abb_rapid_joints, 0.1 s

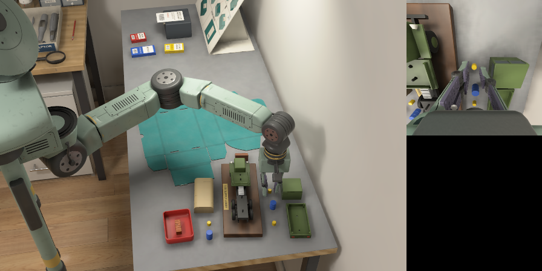R joints -15 96 89 80 84 93 52, 758 -258 30, -1 0 -100, 88 -47 -1, 22. Torso joints 600. Base. Camera 145 -1025 1183, 33 64 -69, 88 -47 -2
MoveAbsJ [-14.5,96.1,88.7,80.3,83.8,92.5,52.0], vmax, fine, tool0;
g_MoveTo 21.9;
Set_torso [600.4];
Set_base [0.0,0.0,0.0];

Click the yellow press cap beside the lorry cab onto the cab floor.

MoveAbsJ [-14.6,95.6,89.2,80.5,84.3,92.0,51.9], vmax, fine, tool0;
Set_base [-0.1,0.0,0.0];
